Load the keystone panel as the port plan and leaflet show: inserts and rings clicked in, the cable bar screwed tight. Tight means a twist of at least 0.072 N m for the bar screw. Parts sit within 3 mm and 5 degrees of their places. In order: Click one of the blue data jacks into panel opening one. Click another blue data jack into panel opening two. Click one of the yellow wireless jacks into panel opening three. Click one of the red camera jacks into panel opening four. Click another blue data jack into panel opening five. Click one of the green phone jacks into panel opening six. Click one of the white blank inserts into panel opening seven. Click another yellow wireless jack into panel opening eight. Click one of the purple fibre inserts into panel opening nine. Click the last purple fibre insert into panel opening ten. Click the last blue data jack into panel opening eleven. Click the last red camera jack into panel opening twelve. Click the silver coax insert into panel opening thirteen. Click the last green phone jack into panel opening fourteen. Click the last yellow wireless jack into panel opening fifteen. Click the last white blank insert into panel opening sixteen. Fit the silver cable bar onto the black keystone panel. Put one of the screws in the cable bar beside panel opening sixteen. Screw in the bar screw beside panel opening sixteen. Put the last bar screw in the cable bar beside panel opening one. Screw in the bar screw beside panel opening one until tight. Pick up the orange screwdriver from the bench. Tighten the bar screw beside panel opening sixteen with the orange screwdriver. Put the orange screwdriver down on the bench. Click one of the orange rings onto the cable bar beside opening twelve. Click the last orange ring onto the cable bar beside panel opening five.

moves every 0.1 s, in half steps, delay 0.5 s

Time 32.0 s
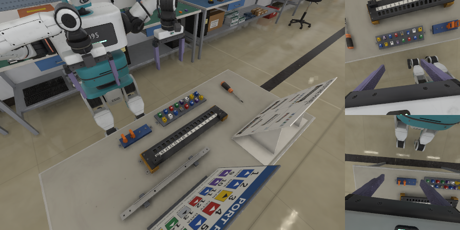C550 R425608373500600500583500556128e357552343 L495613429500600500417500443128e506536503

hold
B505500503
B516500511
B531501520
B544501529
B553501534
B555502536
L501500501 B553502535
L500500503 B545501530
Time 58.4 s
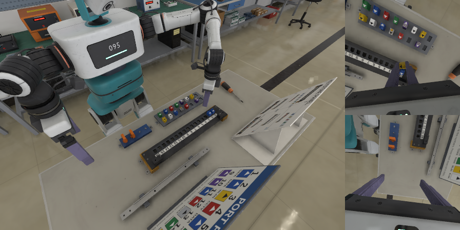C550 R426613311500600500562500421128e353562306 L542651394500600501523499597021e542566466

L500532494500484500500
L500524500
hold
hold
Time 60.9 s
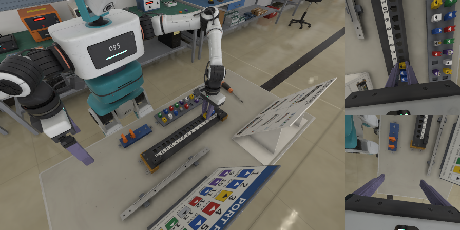C550 R426613311500600500562500421128e353563306 L542661382500600500438499579021e542569452

hold
hold
L499498501
L499480501
L500458503
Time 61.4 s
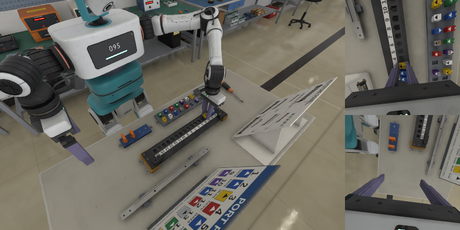C550 R426613311500600500562500421128e353563306 L542661382500600500438500579021e542569452

L489452512
L473458527
L453472547
L437490564
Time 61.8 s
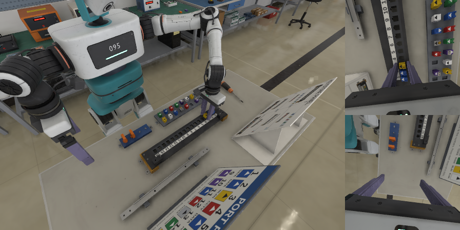C550 R426613311500600500562500421128e353563306 L542661382500600501438499579032e542569453

L428500572
L428502572e494492551
L441516560503502500500e498502540
L458532543e501514523
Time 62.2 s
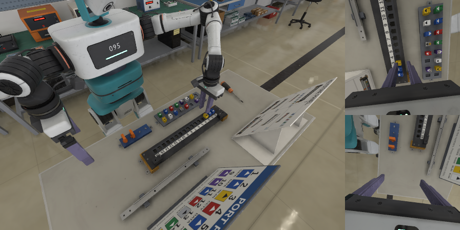C550 R426613311500600500562500421128e353563306 L538651386500600500438500579032e541564457

L476542524e504516507
L491542508e504512496
L499530501
hold
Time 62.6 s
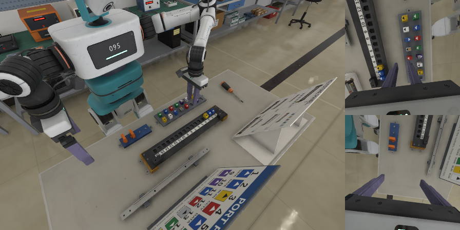C550 R426613311500600500562500421128e353563306 L522651401501600500438501579032e541563470

hold
hold
L500518500500498500500
L499534499
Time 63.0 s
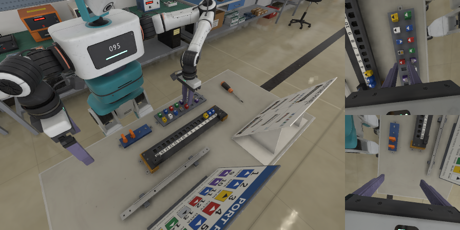C550 R426613311500600500562500421128e353563306 L518659406500600501439499579032e541566472

L499536499
L499528499
L499516501
hold
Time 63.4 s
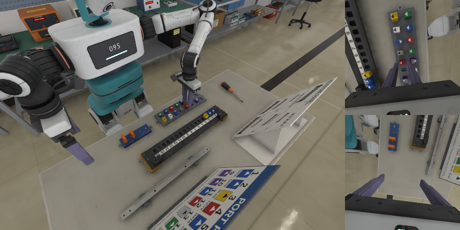C550 R426613311500600500562500421128e353563306 L518660406500600501439500579032e541567472

hold
L500500500499500501468
hold
hold
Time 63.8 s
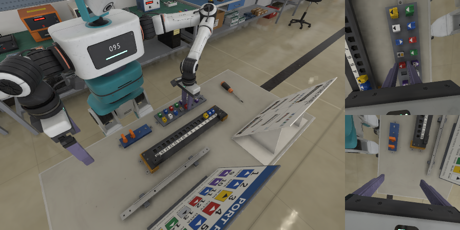C550 R426613311500600500562500421128e353563306 L518667405500600501438499579032e542570469

hold
hold
hold
L500498500
L500484500
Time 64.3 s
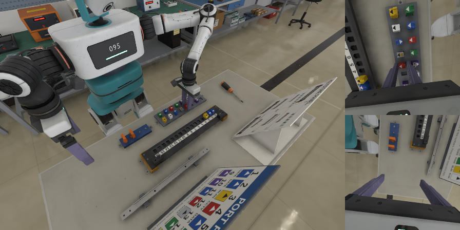C550 R426613311500600500562500421128e353563306 L518668405500600500438500579032e542570470

L500466500
L501446499
L503434495
L512442484e495472494
L523460469e497474476
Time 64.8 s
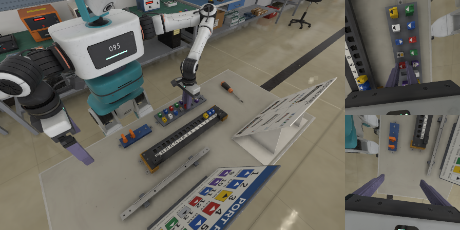C550 R426613311500600500562500421128e353563306 L518668406500600500438499579021e542570470

L539480444
L550496427
L556502418
L556502418
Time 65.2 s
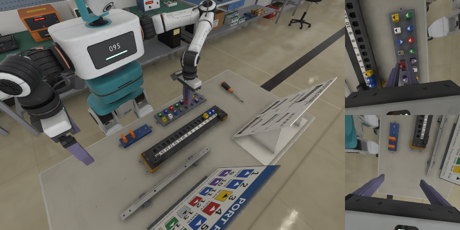C550 R426613311500600500562500421128e353563306 L518657405500600500438500579021e541566473

L545506433
L534514451
L520524474
L508530491
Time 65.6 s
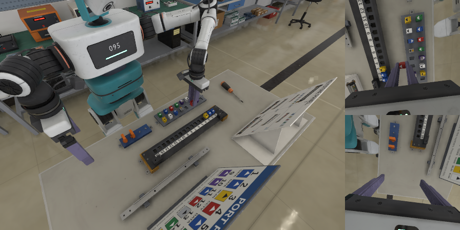C550 R426613311500600500562500421128e353562306 L526651394499600501438499579021e541563464

L501522499
hold
hold
hold
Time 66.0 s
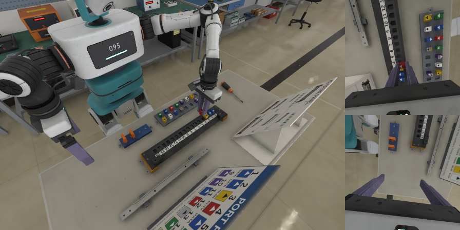C550 R426613311500600500562500421128e353562306 L535652380499600501438498579021e541565451

L501510501
L501520501
L500522500
L501522501
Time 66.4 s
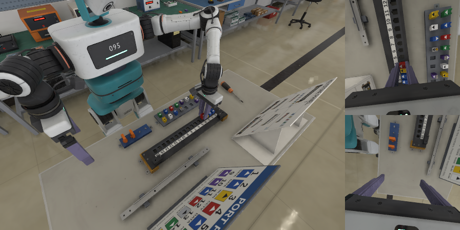C550 R426613311500600500562500421128e353562306 L537657378500600500438499579021e541567449

L500526500
L501530501e499508490
L501528501e499504493
L501522501
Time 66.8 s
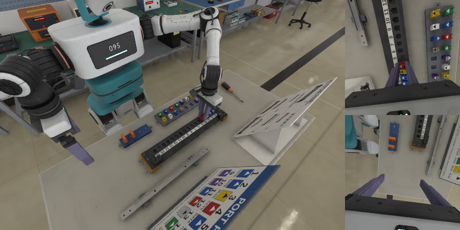C550 R426613311500600500562500421128e353562306 L537659378499600500438499579021e541568449

L501510501
L501498501
L501496501
hold
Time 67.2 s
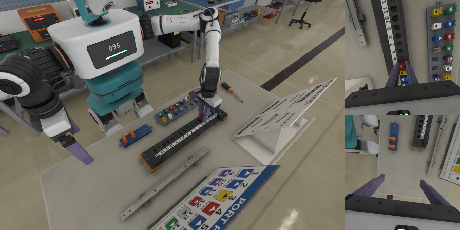C550 R426613311500600500562500421128e353563306 L537661378500600500438500579021e541569448

L500496500
hold
L500500500500500500500
hold
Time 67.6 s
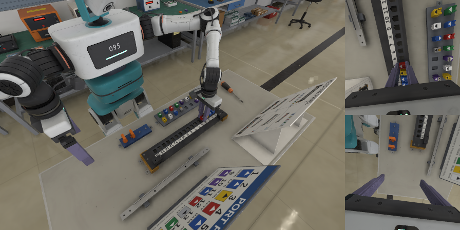C550 R426614311500600500562500421128e353563306 L537661378500600500438500579021e541568449

hold
hold
L500500500500500500511
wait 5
L500498500
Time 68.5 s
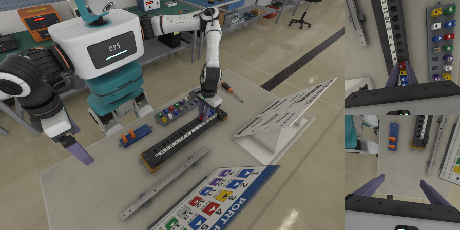C550 R426613311500600500562500421128e353563306 L537661378499600500438500579021e541568449

L500484500
L499464501501500499500
L488454508
L475454511
L452470521
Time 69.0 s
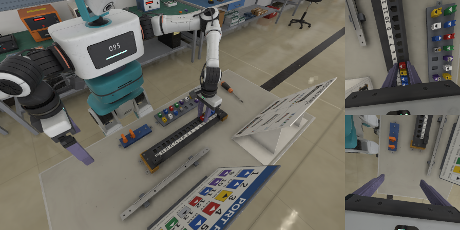C550 R426613311500600500562500421128e353563306 L537661378500600500438500579032e541568449

L431488531
L418498537
L413500540
L413502540e498486507
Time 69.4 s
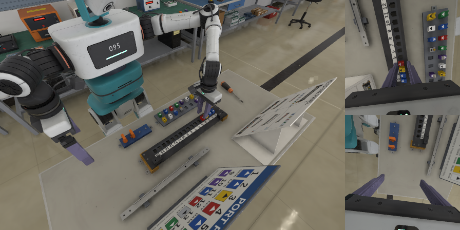C550 R426613311500600500562500421128e353563306 L536655379500600501438500579032e541565450

L418504537e497486500
L434518529
L458534519
L478542509
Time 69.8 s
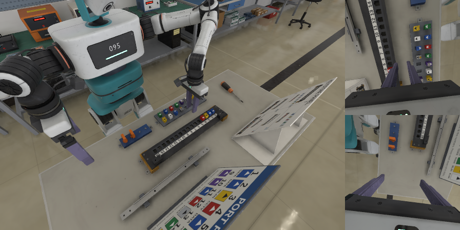C550 R426613311500600500562500421128e353563306 L520650386501600500438500579032e541562454

L493540504
L500524500
hold
hold
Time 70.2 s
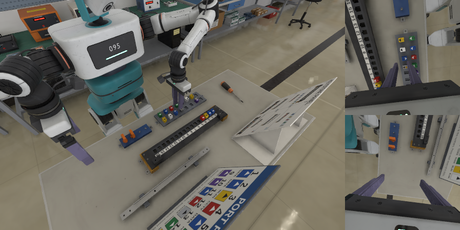C550 R426613311500600500562500421128e353563306 L504653393501600500438500579032e540560454

L497518500
L497536500
L499538499
L499528499499502501468
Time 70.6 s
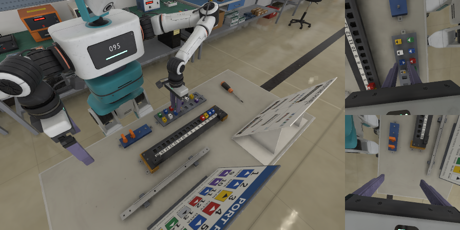C550 R426613311500600500562500421128e353563306 L502660394500600501438499579032e541564451

L500516500
L500504500500500500500
hold
L500496500
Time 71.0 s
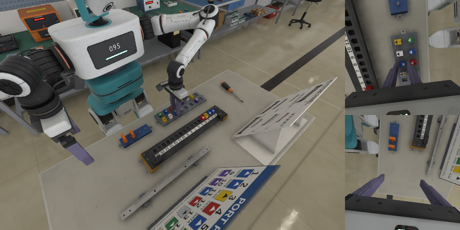C550 R426613311500600500562500421128e353563306 L502664394500600501438499579032e541566450

L500484500e497484500
L500464500
L500442500500502500500
L501430499500508500500
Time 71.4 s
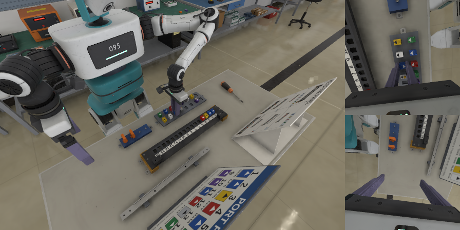C550 R426613311500600500562500421128e353563306 L502668394500600501439499579021e541568449

L510442494500528500500
L519466488500554500500
L528486483500578500500
L531496481500592500500e500502500
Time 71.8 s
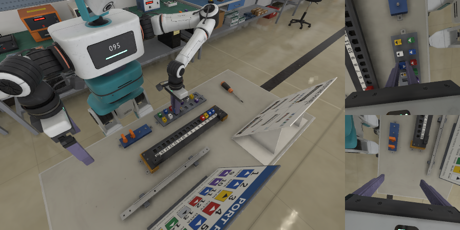C550 R426613311500600500562500421128e353562306 L502662394500600500439500579021e541565450

L532500479501596499500
L533500476499596499500
L532500479499598499500
L532500479499598499500
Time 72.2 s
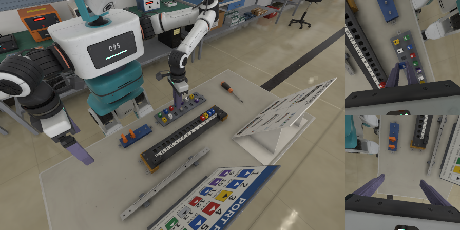C550 R426613311500600500562500421128e353562306 L505651392500600500465500594021e540561453

L534500478500598500500e500506494
L534500478500598500500e500504494
L532500479500598500500e502508496
L532500479499598499500e501510492
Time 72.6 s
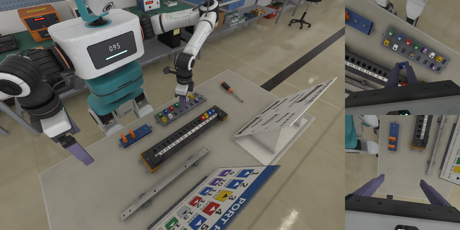C550 R426613311500600500562500421128e353563306 L512651387500600500536500593021e541562453

L531500478499598499500e501510492
L532500479500598500500e499510487
L532500479500598500500e499510487
L532500479500596500500e499510487
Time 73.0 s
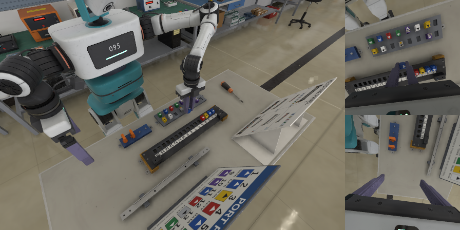C550 R426613311500600500562500421128e353563306 L519651383500600500590500544021e541564452

L528506483499584499500e499510487
L522512486499568499500
L513524491500540500500
L504532496500516500500
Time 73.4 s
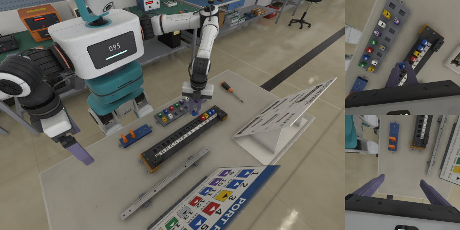C550 R426613311500600500562500421128e353563306 L525651379500600500598500480021e541566450

L500522500
hold
hold
hold
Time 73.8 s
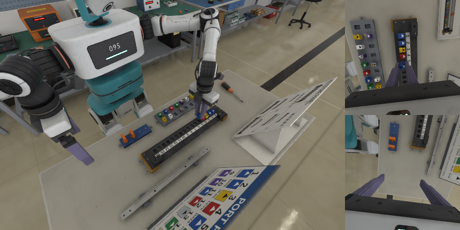C550 R426613311500600500562500421128e353563306 L532653374500600500564499424021e541569448

L500510500
L500520500
L500524500
L500522500
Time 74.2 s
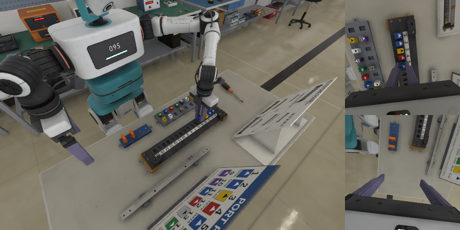C550 R426613311500600500562500421128e353563306 L532657374500600499562499421021e541571447

L500526500
L500530500
L500526500
L500520500
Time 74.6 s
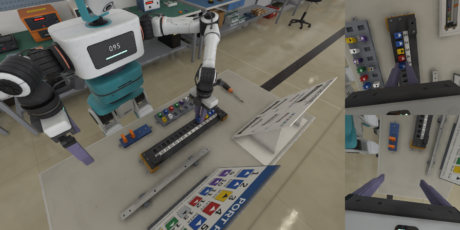C550 R426613311500600500562500421128e353563306 L532659374500600500562499421021e541572447

L500508500
L500496500
L500494500
hold
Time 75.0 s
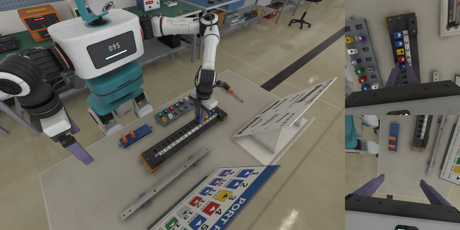C550 R426613311500600500562500421128e353563306 L532661374501600499562499421021e541573446

hold
hold
L500500500
hold
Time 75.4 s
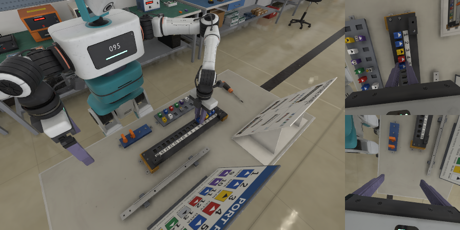C550 R426614311500600500562500421128e353563306 L532661374500600500562500421021e541573446

hold
hold
L500500500500500500511
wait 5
L499498501
L499480501
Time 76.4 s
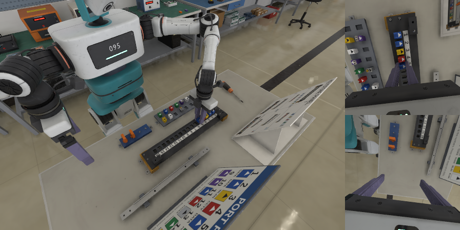C550 R426613311500600500562500421128e353563306 L532661374500600499562499421021e541573446

L499460501
L491452511
L479454527
L460472549
L443490569
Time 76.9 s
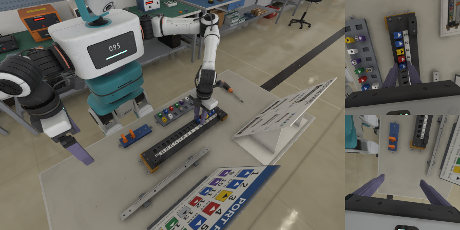C550 R426613311500600500562500421128e353563306 L532661374500600499562499421032e541573446

L436500578
L433500581e501492555
L433502581e498494549
L433502578e499500547
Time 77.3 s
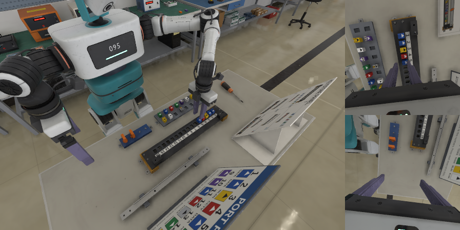C550 R426613311500600500562500421128e353563306 L530652377500600499562499421032e541569450

L447516563e499506533
L465532545
L482542524
L491542508
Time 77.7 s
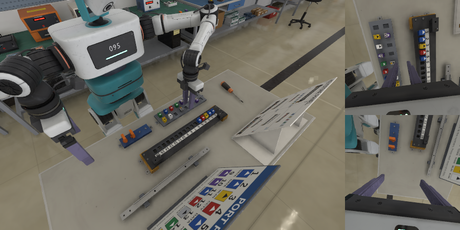C550 R426613311500600500562500421128e353563306 L516650393501600499562499421032e542567463

L497528503
L500512500
hold
hold
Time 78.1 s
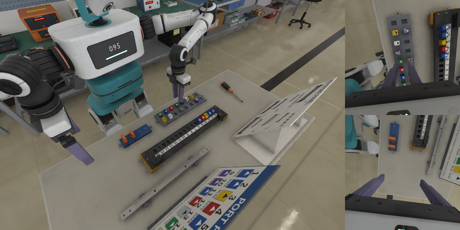C550 R426613311500600500562500421128e353563306 L505654407501600499562499421032e542569470

L499516499
L496532498
L497536500
L500530500500502500500
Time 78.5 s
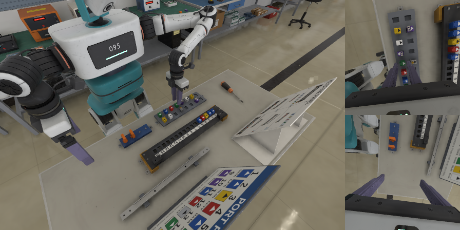C550 R426613311500600500562500421128e353563306 L504660408500600500562500421032e542572469

L500516500
L500504500500500500500
hold
L500500500500500500468
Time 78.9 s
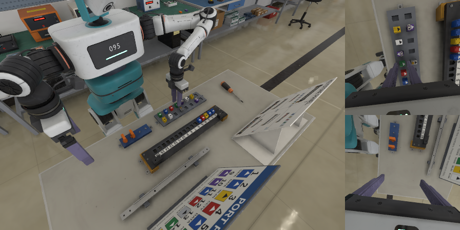C550 R426613311500600500562500421128e353563306 L503664408500600500562500421032e543574468

hold
hold
hold
hold
hold
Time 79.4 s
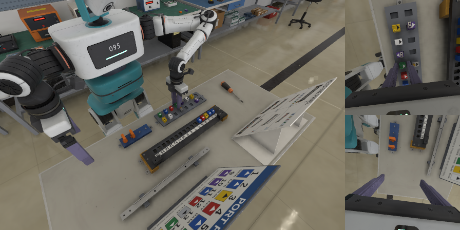C550 R426613311500600500562500421128e353563306 L503668408500600500561500421032e543576467

L500496500
L500484500
L501466499
L501446499
L502434496e496464511
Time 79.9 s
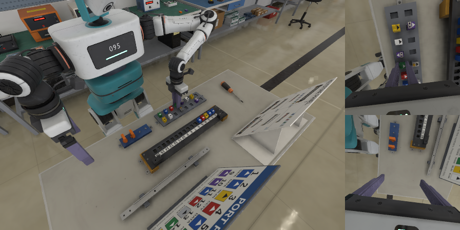C550 R426613311500600500562500421128e353563306 L503668408500600500561500421021e543576467

L510444484e497468500
L522462467e498478483
L536480444e499488463
L547494424e502496451
